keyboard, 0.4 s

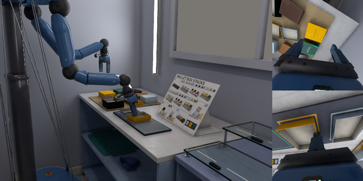R -6 474 1521, 28 95 13, -45 1 89, 1. L -255 287 2058, 0 100 0, -65 0 76, 94. Base. Camera 513, 0 21 98, 100 -1 0

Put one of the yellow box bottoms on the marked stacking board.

R> d1 f1 z16
